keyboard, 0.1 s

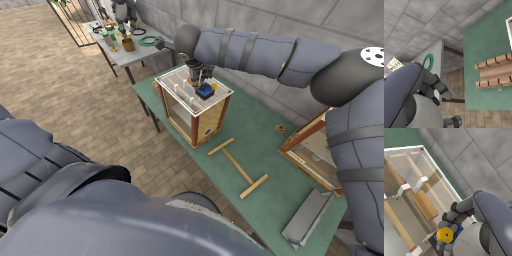R 23 337 438, 0 100 0, 43 0 90, 15, tips 14 30 124, 24 59 125, 6 60 124, -10 42 56, -22 42 51. L -232 194 552, -29 95 12, -36 0 -93, 16, tips 15 -25 124, 16 -68 126, 6 -43 74, -10 -40 66, -21 -39 59. Base. Head 21 56. Camera 1417, 0 83 55, 100 0 0

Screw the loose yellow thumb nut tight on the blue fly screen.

R> x14 thumb 0 -2 1 index 0 1 1 middle 0 1 1
